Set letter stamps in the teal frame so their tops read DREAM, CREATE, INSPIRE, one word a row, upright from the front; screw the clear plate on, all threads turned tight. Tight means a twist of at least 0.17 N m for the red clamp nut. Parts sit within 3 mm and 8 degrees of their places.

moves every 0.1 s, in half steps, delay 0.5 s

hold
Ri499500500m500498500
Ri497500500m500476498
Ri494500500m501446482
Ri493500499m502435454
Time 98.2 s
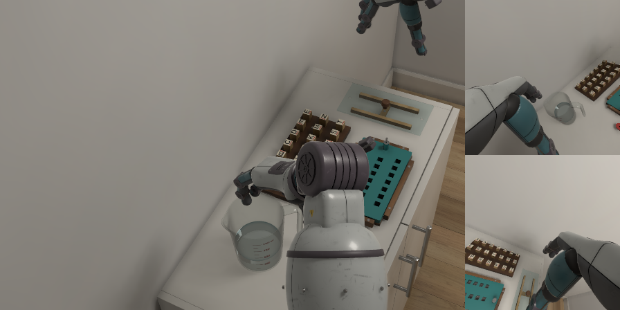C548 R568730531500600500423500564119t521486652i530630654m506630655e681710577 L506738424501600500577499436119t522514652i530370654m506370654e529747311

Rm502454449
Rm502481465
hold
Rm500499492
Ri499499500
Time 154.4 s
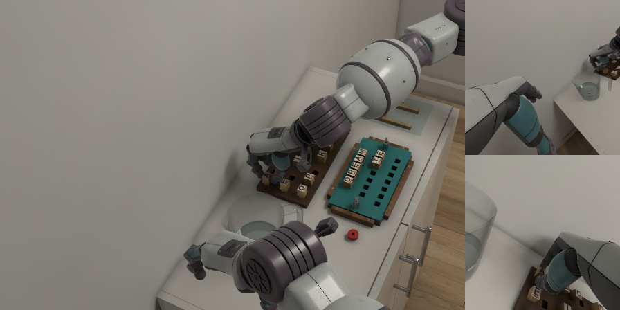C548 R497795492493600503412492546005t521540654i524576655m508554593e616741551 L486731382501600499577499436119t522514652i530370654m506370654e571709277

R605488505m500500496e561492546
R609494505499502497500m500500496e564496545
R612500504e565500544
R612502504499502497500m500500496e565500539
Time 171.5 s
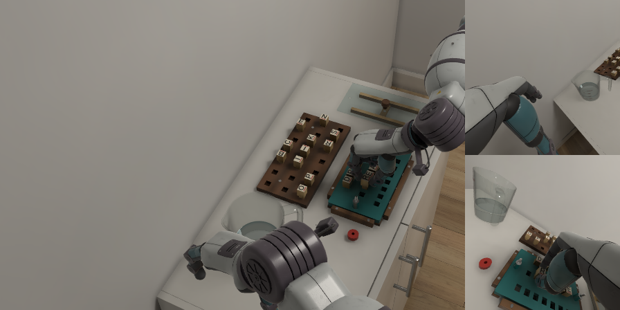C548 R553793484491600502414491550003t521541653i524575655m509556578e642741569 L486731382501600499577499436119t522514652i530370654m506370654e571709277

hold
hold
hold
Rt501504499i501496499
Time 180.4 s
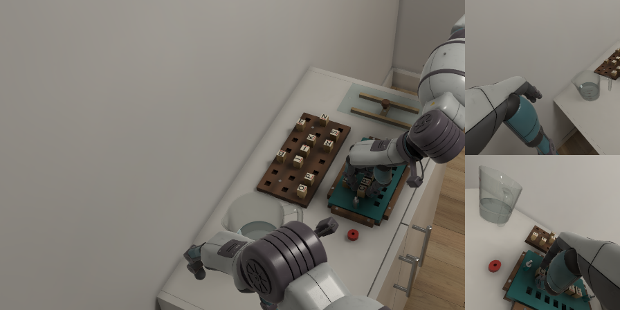C548 R551796479492600502414492551006t521540653i524576654m508556579e636742565 L486731382501600499577499436119t522514652i530370654m506370654e571709277

R491472506t500498500m500498504
R476460516i500501500m500497506
R453464532500498500500t500498500i499502500m500497506
R428480550501496498500m500501508e505484503
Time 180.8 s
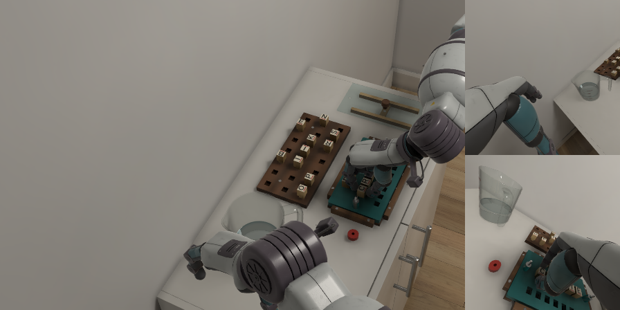C548 R551796479492600502414492551008t521539653i523578654m508556579e636742565 L486731382501600499577499436119t522514652i530370654m506370654e571709277

R413496559501496498500m500501506e500490500
R408500564500496500500m500502504e498498499
R412502561501496503500m500500503e495504497
R415502559501496503500m500501503e490504494
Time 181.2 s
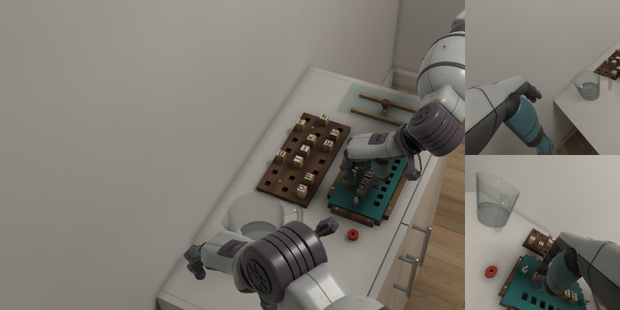C548 R548790480492600502414492551008t521537653i524579654m508553583e636738566 L486731382501600499577499436119t522514652i530370654m506370654e571709277

R432514548e488508493
R454528533
R475536518502498501500
R491534506
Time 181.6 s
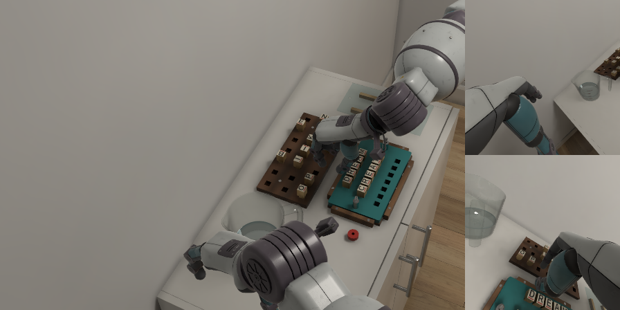C548 R531788492493600502413493548010t521536653i523580654m509554590e636735565 L486731382501600499577499436119t522514652i530370654m506370654e571709277

R497522501
R501512498
hold
R500502500
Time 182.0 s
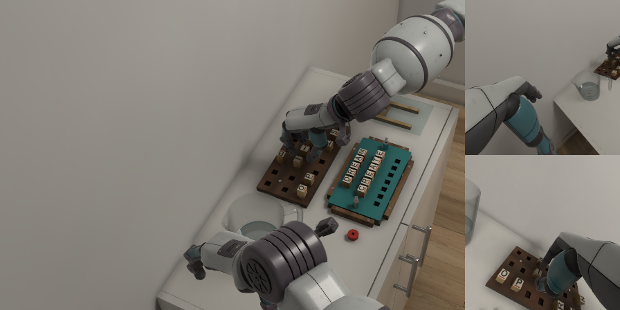C548 R517790503493600502412493547011t521536653i523581654m509555593e633737564 L486731382501600499577499436119t522514652i530370654m506370654e571709277

hold
hold
hold
Rt500502500i500498500
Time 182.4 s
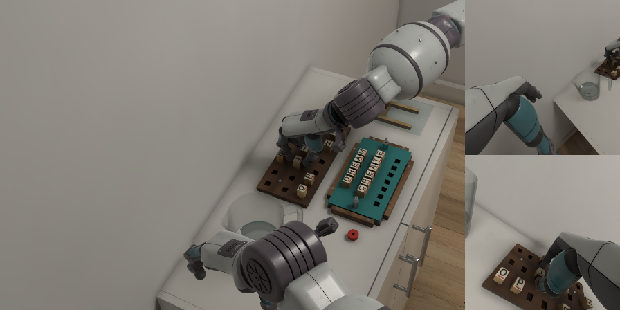C548 R515795503493600503412492546011t521536653i523580654m509555593e633740564 L486731382501600499577499436119t522514652i530370654m506370654e571709277

R500498500t500504500i500495500
Ri501492501
R497496501t500503500i500496500
R499488502t500499501i500499500
R500478500t501503499i501497498m500500499
R504460498t501507498i501493498m500499496e500474500
R514446497t501509497i501492497e507466504
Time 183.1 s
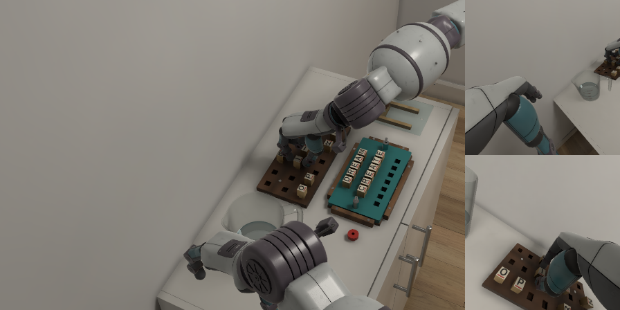C548 R515796503493600503412492546008t521538653i523578655m509555593e633740564 L486731382501600499577499436119t522514652i530370654m506370654e571709277

R542446493500502500500m500500496e522468513
R572464485t501508498i501492498m500500496e539480524
R592480483500502500500m500500496e549490527
R598494480m500500496e550494525
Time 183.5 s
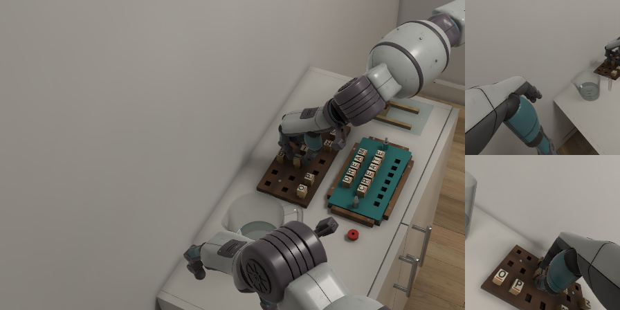C548 R515793504493600503412492546005t521539653i524575655m509555593e633739564 L486731382501600499577499436119t522514652i530370654m506370654e571709277

R601502479499502497500m500500496e550496525
R601502479499502497500e548498522
R601502479499502497500m500500496e545496518
R600502478e544496517
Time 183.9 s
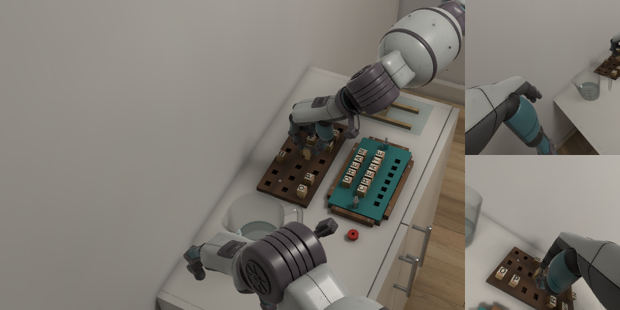C548 R524783502492600503412492547003t521540653i524574654m509554588e638733566 L486731382501600499577499436119t522514652i530370654m506370654e571709277

R593506481499502497500e538498514
R582510484i501493498m500501498
R556522489
R532536494
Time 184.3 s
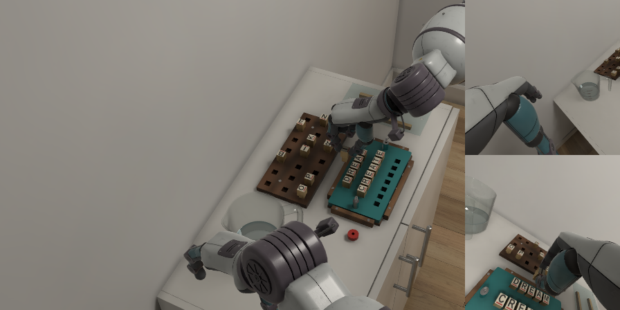C548 R545782497492600503413492548003t521540653i524574655m509554583e649732572 L486731382501600499577499436119t522514652i530370654m506370654e571710277

R513536498
R503526499
R500514500
hold
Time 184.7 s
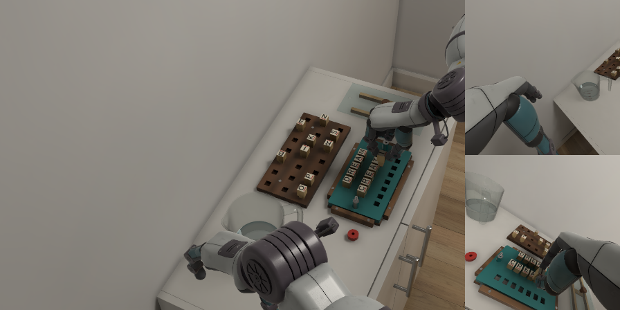C548 R565783493492600503413492549004t521540653i524574655m509555580e658732575 L486731382501600499577499436119t522514652i530370654m506370654e571709277

R500502500
hold
hold
hold
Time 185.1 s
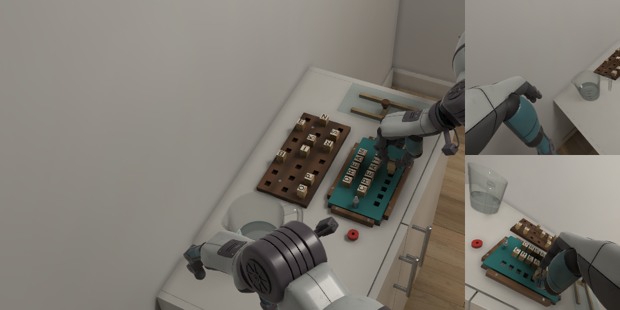C548 R569789492493600503413492549004t521540653i524574655m509555579e659737576 L486731382501600499577499436119t522514652i530370654m506370654e571709277

R500500500500502500500
R498500499503504499500
R498502499
R498506499
R500508500
R500508500
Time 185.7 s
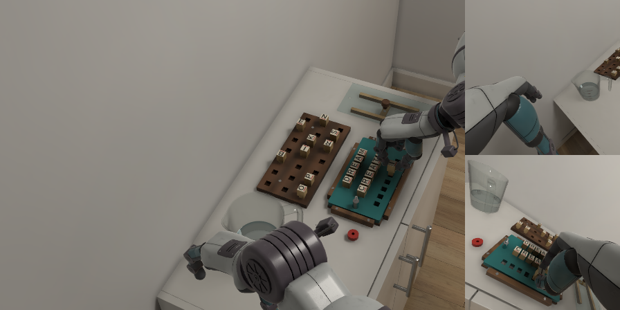C548 R569790492493600502413493549004t521540653i524574655m509555579e659737576 L486731382501600499577499436119t522514652i530370654m506370654e571709277

R500508500e500498500
R500510500
R500510500
R500510500
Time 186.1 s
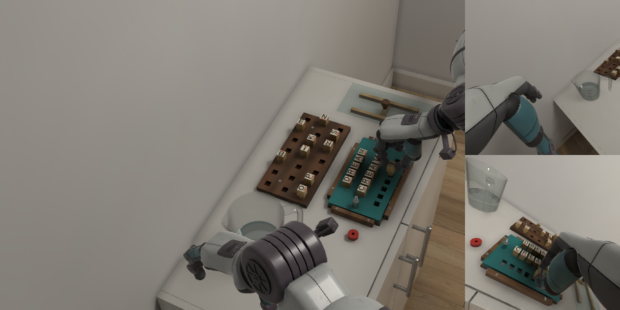C548 R568791492494600504414493551004t521540653i524574655m509555579e657738575 L486731382501600499577499436119t522514652i530370654m506370654e571709277

R500510500
R500510500
R501508498
hold
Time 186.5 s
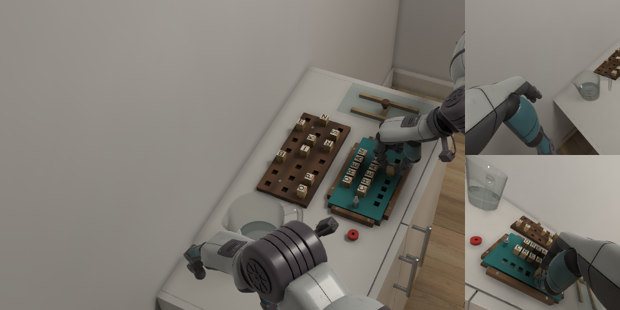C548 R568793492493600504414492551004t521540653i524574655m509555579e657738575 L486731382501600499577499436119t522514652i530370654m506370654e571709277

R500502500
hold
hold
Rt501504499i501496499
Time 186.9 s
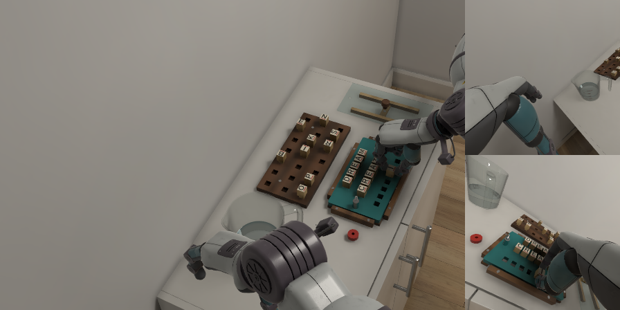C548 R568795492493600504414492551004t521540653i524574655m509555579e657740575 L486731382501600499577499436119t522514652i530370654m506370654e571709277

Rt499500500i500499500
Rt500499500i500501500
hold
Rt501499500i500501500
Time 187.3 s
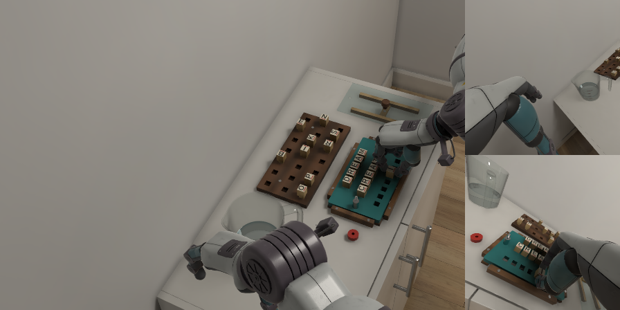C548 R569796492493600504414492551004t521540653i524574655m509555579e657740575 L486731382501600499577499436119t522514652i530370654m506370654e571709277

Rt500499500i499501500
Rt500497500i499503500
Rt500498500
Rt500499500m500500501
Rt500501500
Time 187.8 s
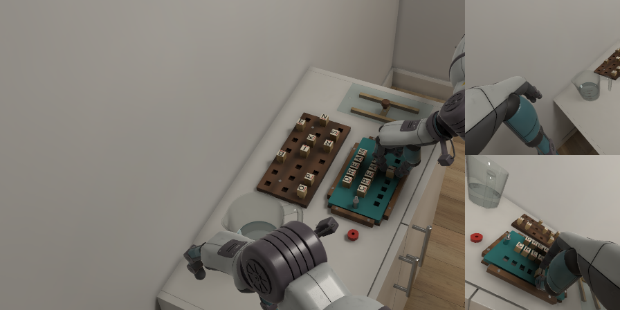C548 R569796492493600504414492551007t521538653i524575655m509555579e657740575 L486731382501600499577499436119t522514652i530370654m506370654e571709277

R500494500
R500486500i500502500
R493474500m500500501
R478462498m500498505e484472495
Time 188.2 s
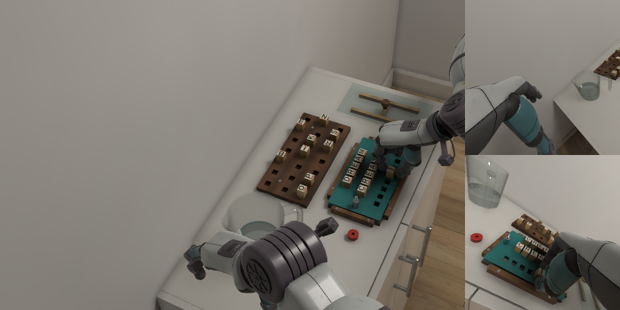C548 R569795492493600504414492551010t521536653i523577655m509555579e657740575 L486731382501600499577499436119t522514652i530370654m506370654e571709277

R453464497t500499500i500501500m500497506e468472490
R423480496500498500500m500500508e452486483
R405496494m500501506e440498476
R398498495499496502500m500501505e439500470
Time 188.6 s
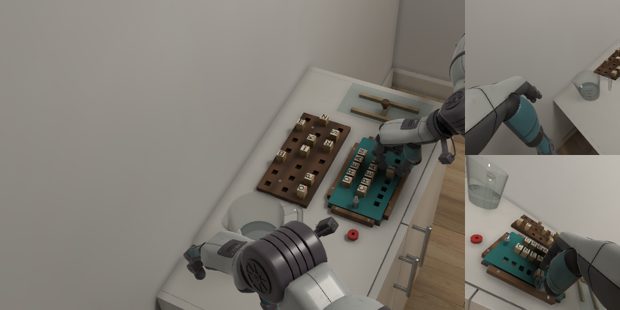C548 R569794492494600504414493550010t521537653i523579655m509555579e657739575 L486731382501600499577499436119t522514652i530370654m506370654e571709277

R396498494e440502471
R398500495499496502500m500500503e441504469
R403502495e444504469
R409504496500498504500e450504470
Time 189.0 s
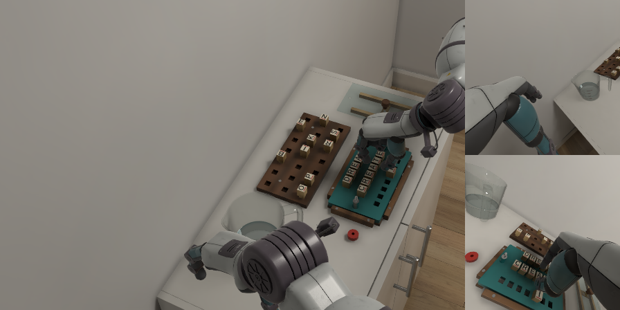C548 R556788491494600504414493550010t521536653i523580655m509554587e651735573 L486731382501600499577499436119t522514652i530370654m506370654e571709277

R428514496500498504500
R456530499
R478536501
R493530500
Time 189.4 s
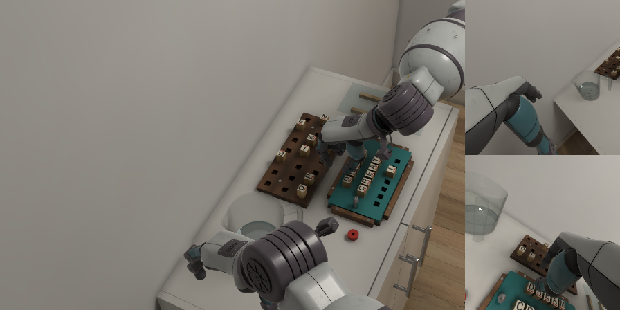C548 R534788490494600503412494548010t521536653i523580655m509554592e637735566 L486731382501600499577499436119t522514652i530370654m506370654e571709277

R500518500
R503510499
R500506500
hold
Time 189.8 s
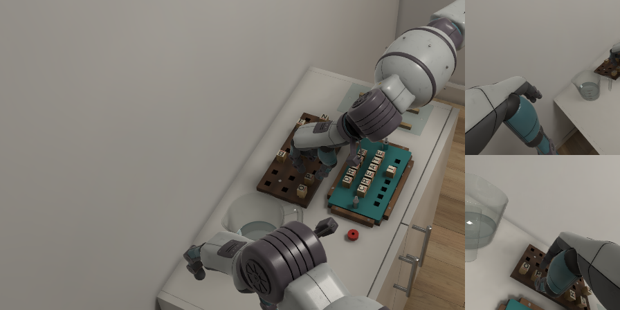C548 R521792490493600503412493547010t521536653i523580655m509554593e629737561 L486731382501600499577499436119t522514652i530370654m506370654e571709277

hold
hold
R502500501t500503500i500497500
R502502501t500504500i500496500
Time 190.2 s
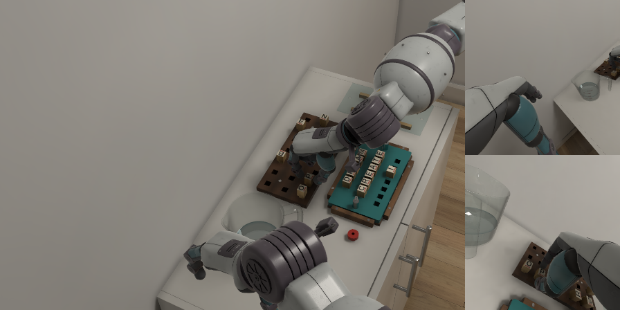C548 R521795490493600503412492547010t521536653i523580655m509554593e628740561 L486731382501600499577499436119t522514652i530370654m506370654e571709277

Rt500504500i500496500
R500498500t500504500i500495500
R500488500t500501500i501495500
R500476500t500502499i500498499e498480499
R503456499t501506498i501495498m500500497e500468500
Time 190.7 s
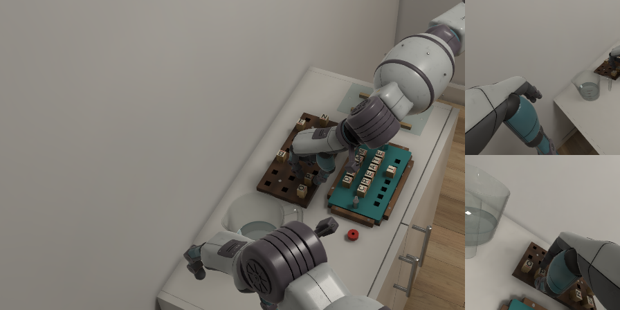C548 R521796490492600503412492547008t521537653i523579655m509554593e628740561 L486731382501600499577499436119t522514652i530370654m506370654e571709277

R513442498t501509497i501493497m500499496e505464503
R543446498t501508498m500500496e522470513
R576464497t501508498i501492498m500500496e539478524
R596480495498502499500m500500496e550488530
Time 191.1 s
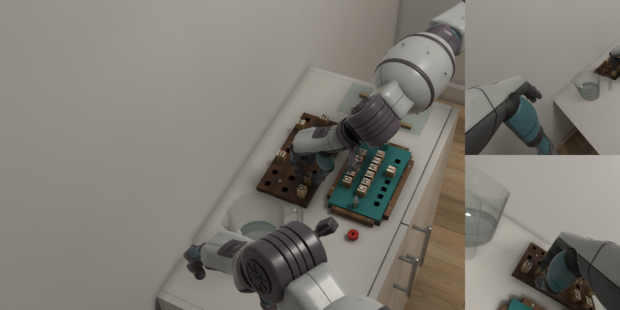C548 R521794490492600503412492547005t521539653i524575655m509554593e629740561 L486731382501600499577499436119t522514652i530370654m506370654e571709277

R604494495m500500496e551496528
R606500494499502497500m500500496e552498527
R605502493e549498523
R597504493501502498500m500500496e544500520
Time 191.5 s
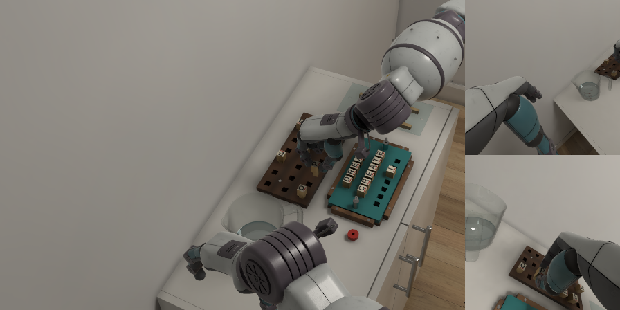C548 R527784489492600503412492547003t521541652i524574654m509554588e631734562 L486731382501600499577499436119t522514652i530370654m506370654e571709277

R586510496e541502518
R560524497499502497500
R536536498m500502498
R514536499
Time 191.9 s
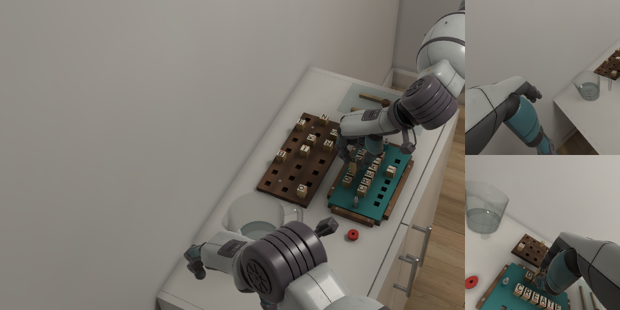C548 R549782488492600502413492548003t521540653i524574655m509554583e642732569 L486731382501600499577499436119t522514652i530370654m506370654e571709277

R503526499
R500514500
R500508500
hold
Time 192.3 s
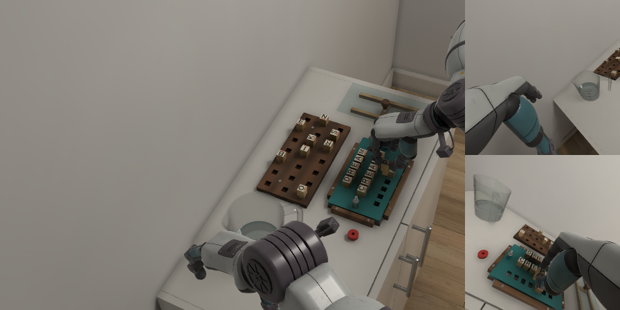C548 R565785487492600502413492549003t521540653i524574655m509554580e651733573 L486731382501600499577499436119t522514652i530370654m506370654e571710277

hold
hold
R501502498501500503500
R503506499501502505500
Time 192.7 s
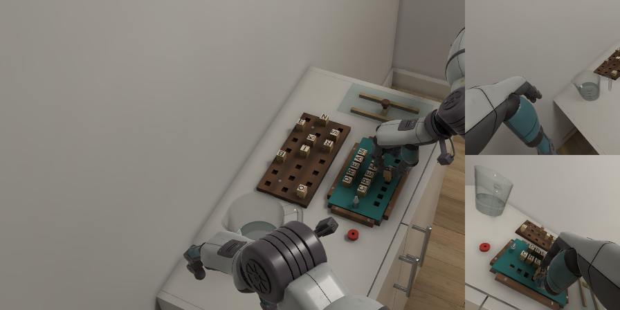C548 R566790487493600502413493549004t521540653i524574655m509556579e652737573 L486731382501600499577499436119t522514652i530370654m506370654e571710277

R503508499501502505500
R502508501
R500508500502500501500
R500508500
R500508500e500498500
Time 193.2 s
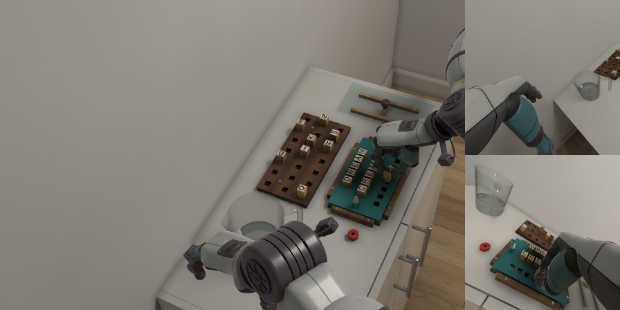C548 R566791487492600503413492549004t521540653i524574655m509556579e652738573 L486731382501600499577499436119t522514652i530370654m506370654e571710277

R500508500
R500510500
R500512500
R500512500
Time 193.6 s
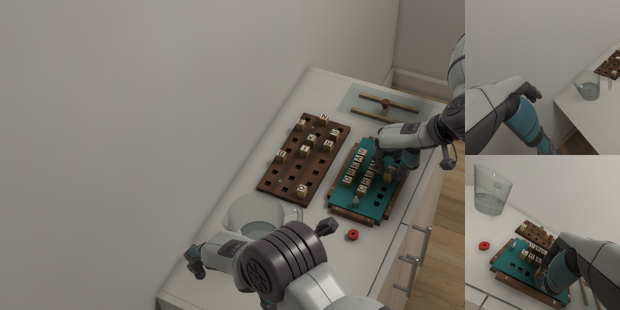C548 R566792487490599504414489550004t521540653i524574655m509556579e652739573 L486731382501600499577499436119t522514652i530370654m506370654e571710277

R500510500
R500508500
hold
hold
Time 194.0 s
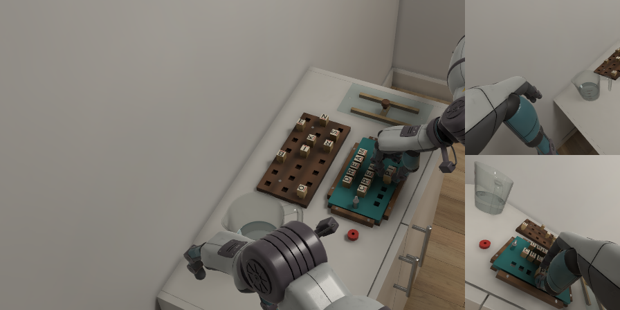C548 R566794487490599504414489550004t521540653i524574655m509556579e652740573 L486731382501600499577499436119t522514652i530370654m506370654e571709277

hold
Rt501504499i501496499
Rt501500500i500499500
Rt500499500i500501500
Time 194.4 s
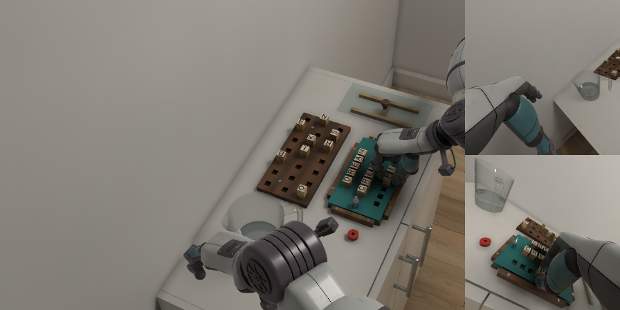C548 R566796487490599504414489550004t521541653i524574655m509556579e652741573 L486731382501600499577499436119t522514652i530370654m506370654e571709277

hold
Rt500499500i500501500
Rt500499500i500501500
Rt500497500i499503500
Rt500498500
Rt500499500
Rt500501500i500501500
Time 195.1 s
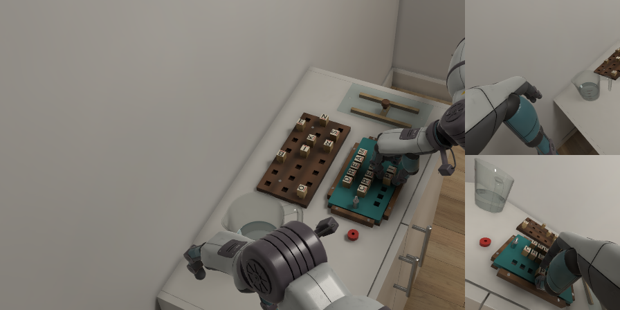C548 R566796487490599504414489550007t521539653i524576655m509556579e652741573 L486731382501600499577499436119t522514652i530370654m506370654e571709277

R500496500
R500486500
R495472504
R490460513t500499500i500501500m500500502e509470505
